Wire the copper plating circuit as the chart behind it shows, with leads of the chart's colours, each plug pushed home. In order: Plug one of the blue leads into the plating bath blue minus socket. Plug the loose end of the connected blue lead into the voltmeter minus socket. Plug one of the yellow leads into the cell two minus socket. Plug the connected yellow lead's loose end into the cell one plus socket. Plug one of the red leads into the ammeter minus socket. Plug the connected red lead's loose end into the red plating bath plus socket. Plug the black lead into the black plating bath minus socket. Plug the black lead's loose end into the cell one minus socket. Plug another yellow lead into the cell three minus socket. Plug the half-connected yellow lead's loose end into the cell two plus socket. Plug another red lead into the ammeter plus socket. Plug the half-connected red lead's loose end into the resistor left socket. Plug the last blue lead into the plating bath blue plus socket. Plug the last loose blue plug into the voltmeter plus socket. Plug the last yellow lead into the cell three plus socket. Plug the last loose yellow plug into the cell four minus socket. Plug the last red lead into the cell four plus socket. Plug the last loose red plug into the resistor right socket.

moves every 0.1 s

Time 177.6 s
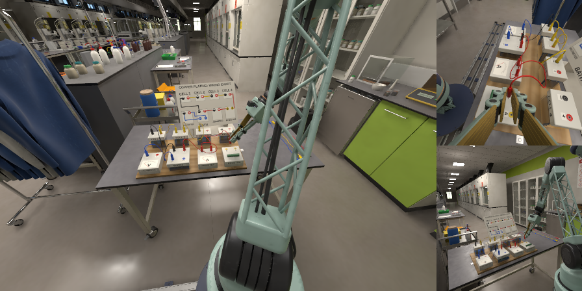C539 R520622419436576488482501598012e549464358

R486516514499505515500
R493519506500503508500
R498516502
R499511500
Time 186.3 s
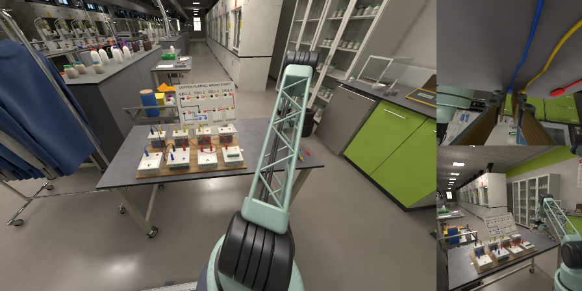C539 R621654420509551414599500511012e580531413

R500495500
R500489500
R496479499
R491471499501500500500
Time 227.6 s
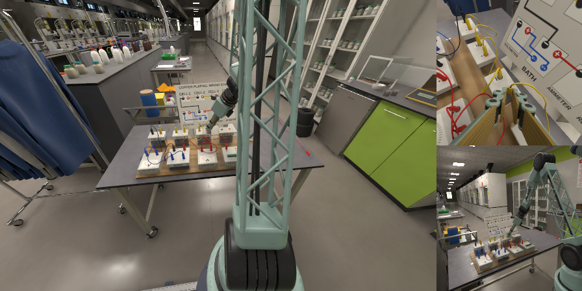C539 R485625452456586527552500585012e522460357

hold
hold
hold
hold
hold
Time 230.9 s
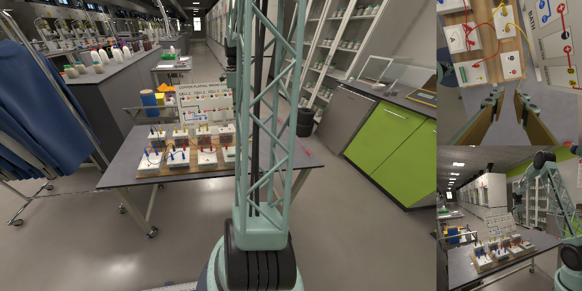C539 R528601455512599499517499599026e520458354

R526505508498500492500
R534512510497500487500
R537526512497500483500
R536537511497500481500
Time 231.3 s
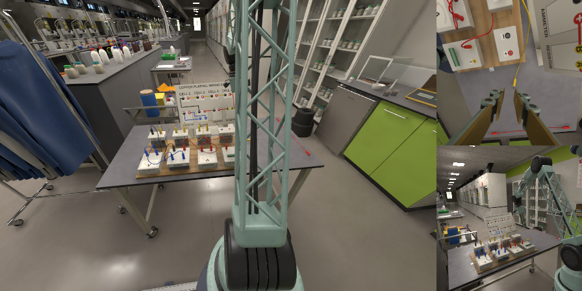C539 R542608460529596495517500598026e520463362

R531549510497500480500
R525555508497500481500
R518554505499499484500
R513550504500499488500
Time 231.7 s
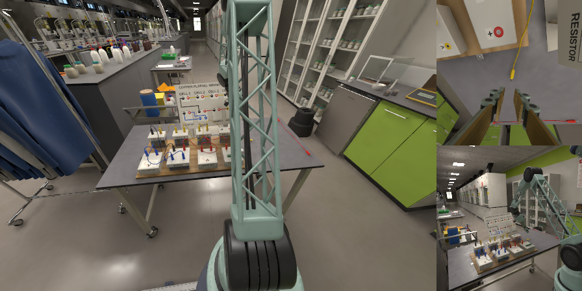C539 R552630463550586490518501598026e516477381

R507540501500499493500
R503533501
R501521500
R500513500
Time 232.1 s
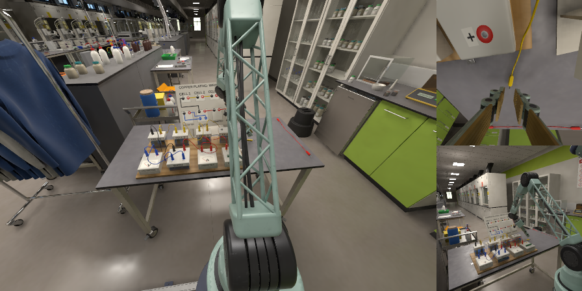C539 R553642463554584490517500598026e514485390

R500506500
hold
hold
hold
hold
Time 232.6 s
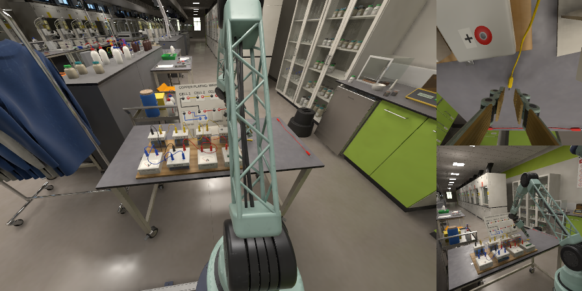C539 R553643463553584491517500599026e514486391

hold
R501500500
hold
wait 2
R500503500
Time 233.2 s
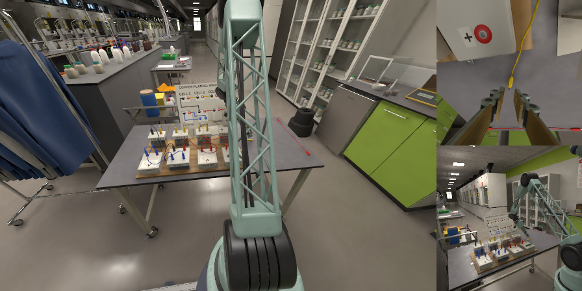C539 R554643463553584491517500599026e514486391

R500507500
R500513500
R500517500
R500518500
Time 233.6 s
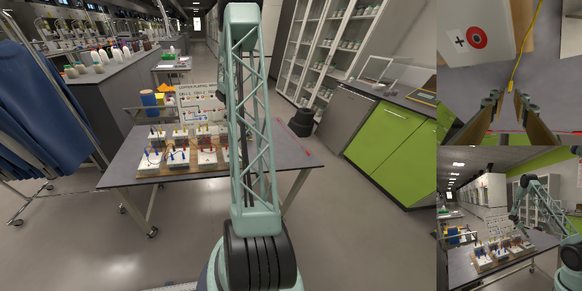C539 R554648463554584491517500599026e514488394

R500515500
R500510500
R500506500
R500502500
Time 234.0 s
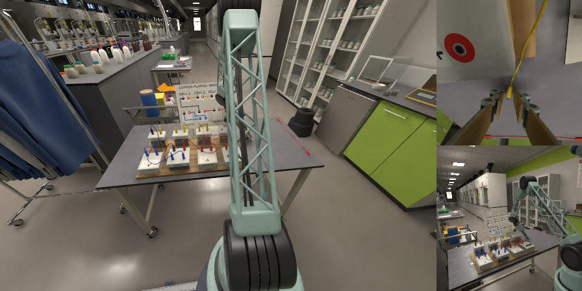C539 R554653463554584491517500599026e514491396

hold
R500500500500500500474
hold
hold
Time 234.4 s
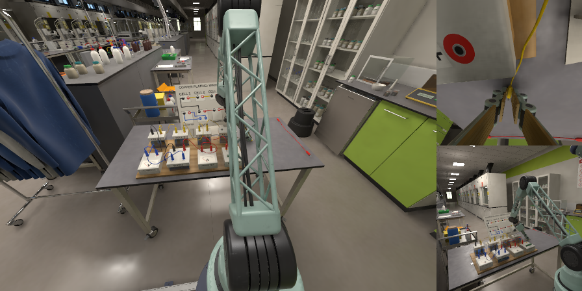C539 R554653463554584491517500599013e514491396

hold
hold
hold
R499496500
R498491500
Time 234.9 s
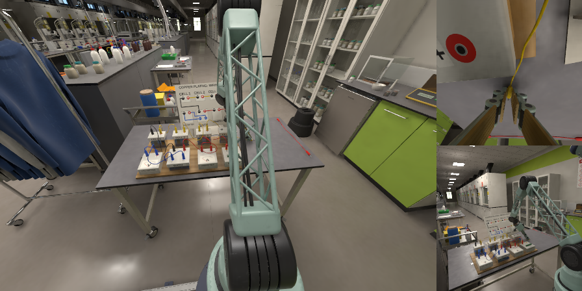C539 R553652463554584491517500599012e514491396

R496482499
R494475498500500501500
R489469493501499505500
R484467487501498510500
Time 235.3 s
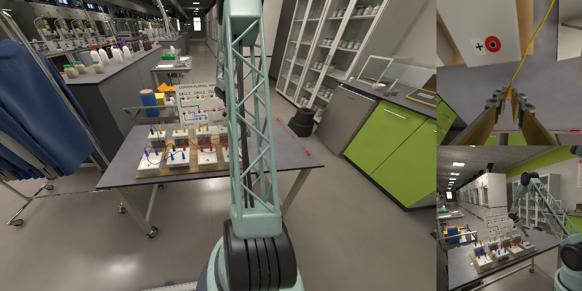C539 R550641461550586493516499599012e513484389

R480468478502497517500
R476470472502496523500
R475472470502496526500
R474473470501496528500
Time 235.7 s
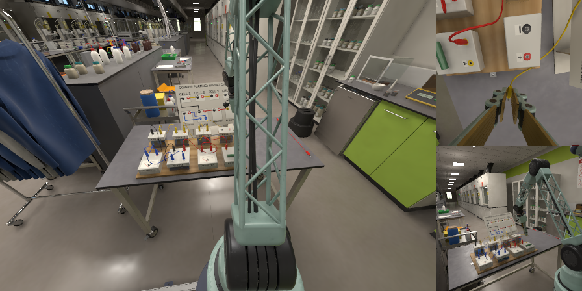C539 R540629449523597499509499600012e520467368

R475475470500496528500
R475474470500495528500
R475474471500495528500
R474475477499495530500
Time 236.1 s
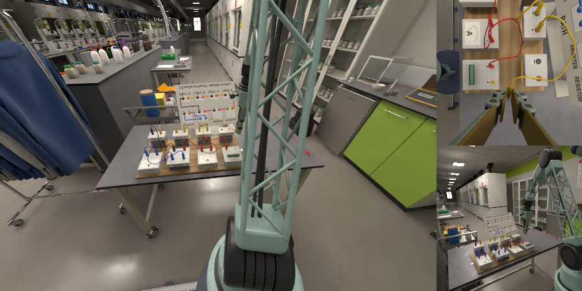C539 R530619438491600501503499600012e529456349

R473477486499495532500
R474481503498494533500
R476485521498493534500
R480492535497494532500
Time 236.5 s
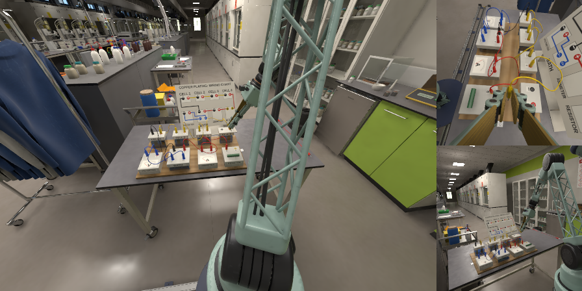C539 R518610440447584496493500600012e540459353

R483496540498495530500
R486500539499496527500
R488506536499498523500
R490513529499499519500
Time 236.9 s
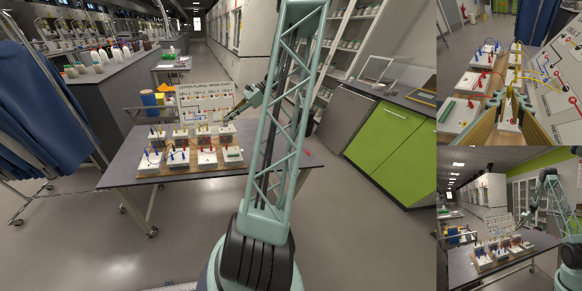C539 R513610455423562488486501599012e551477378

R493518518500500513500
R497520509500501507500
R499515502
R500511500
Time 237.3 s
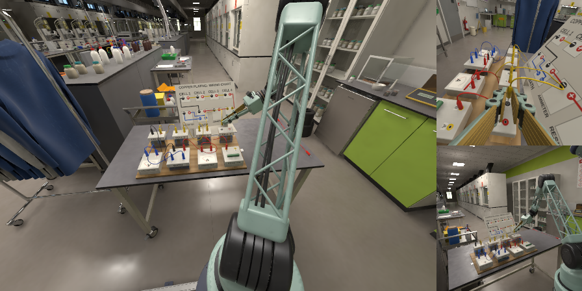C539 R511617459417555488486500599012e556488388

hold
hold
R500500500500499500500
hold
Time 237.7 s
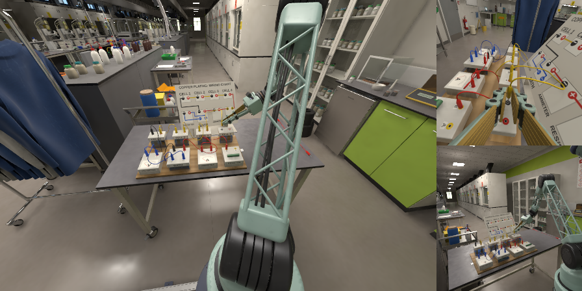C539 R511618459417555488486500599012e556488389

hold
hold
R500502500
R500504501500500501500
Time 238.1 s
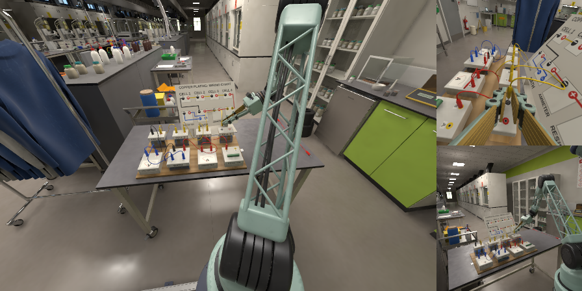C539 R511618459417555488486500599012e556489389

R500507501
R500509500499500501500
R499509500
R500509500
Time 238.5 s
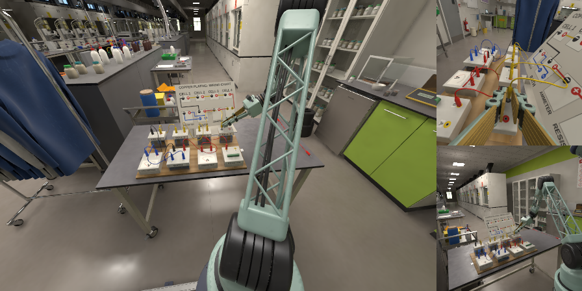C539 R511622459417554487486501599012e557491391

R500508500
R500509500
R500511500
R500510500
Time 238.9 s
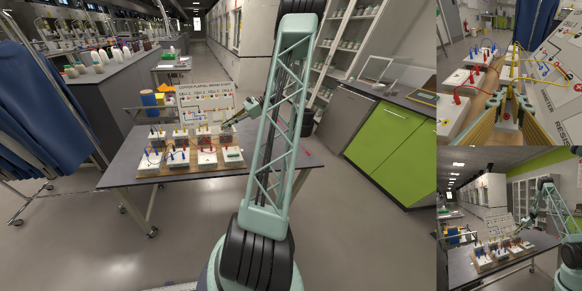C539 R511625459416553487486501599012e558493393

R500510500
R500510500
R500508500
hold
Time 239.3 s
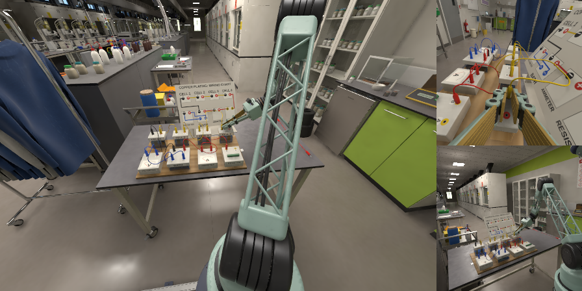C539 R511626459415552487486501599012e559495394

hold
R499504500
R500501500500500498513
R500500500
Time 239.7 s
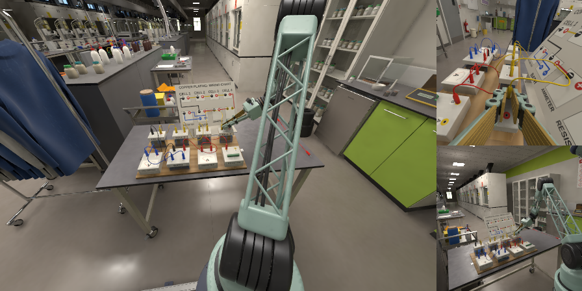C539 R511626459416552487486501599012e559494394

hold
hold
hold
R503498500
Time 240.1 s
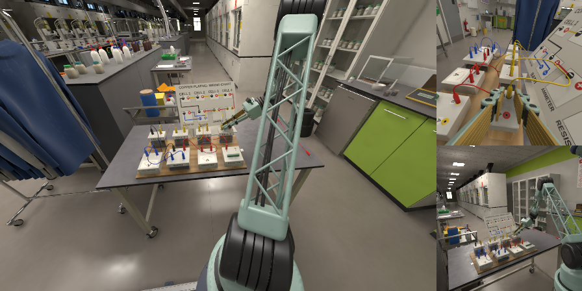C539 R511626459416553487486501599026e558494394

R507495501500501499500
R513488502500502498500
R516480503500503496500
R518469503501507491500
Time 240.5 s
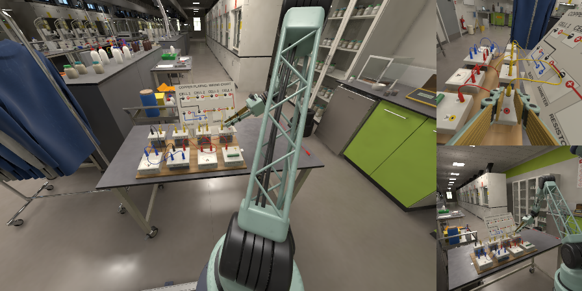C539 R517620460418557491490501599026e559490389

R519462502501511487500
R521460499500514484500
R524466499499516482500
R530473496498517480500
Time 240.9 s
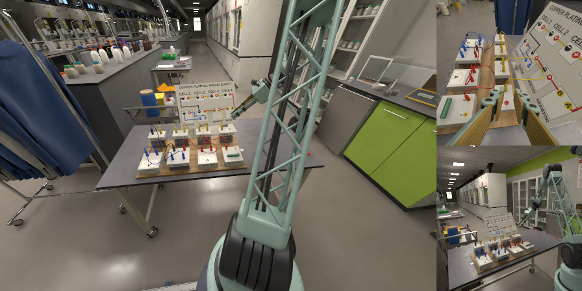C539 R527604460433574507512502599026e554471369

R542483492497518478500
R553495489494520476500
R559505487492521476500
R561512487491521476500
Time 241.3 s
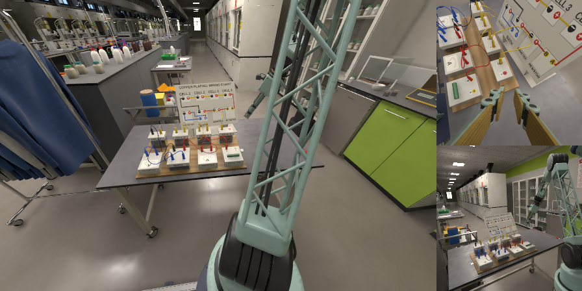C539 R549603455462591515541502591026e548460352

R562516486489520477500
R562518486487520477500
R561519487485520478500
R560518486484520479500
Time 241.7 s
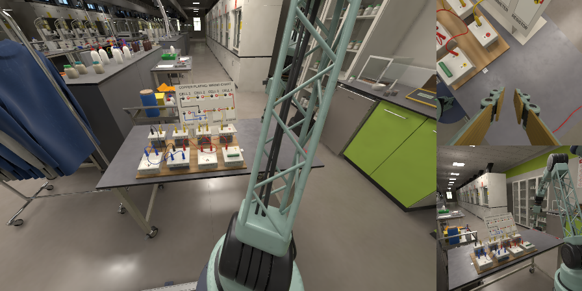C539 R575610449492600504566502575026e548460352

R562519486482521480500
R562519486481520481500
R562519486479520482500
R560518485479520484500
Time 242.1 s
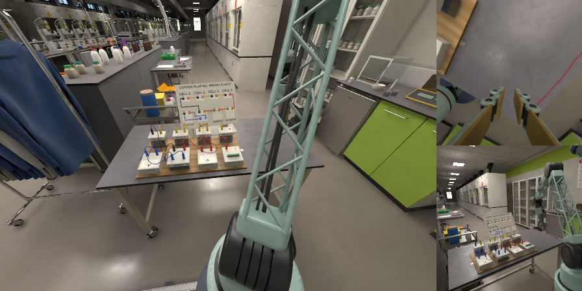C539 R601617443511597477586502551026e555470367

R557518486479519487500
R553517486479517489500
R549517488480516491500
R546516488481515492500
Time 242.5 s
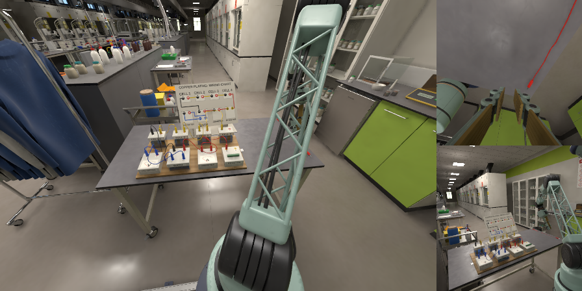C539 R622623438513585449596502527026e569489385

R544515488481514493500
R541516489482513495500
R538517490483512496500
R534522491485510497500
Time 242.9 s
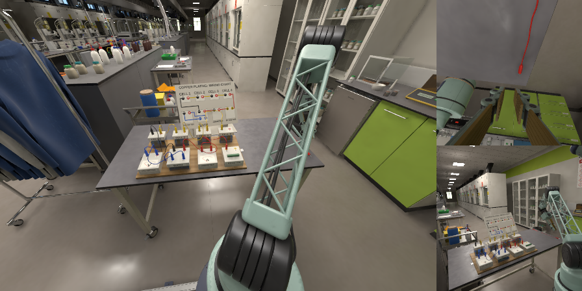C539 R638628434506572431600501509026e584513399

R527528493487509498500
R517530494491505499500
R508530497495502499500
R501523499
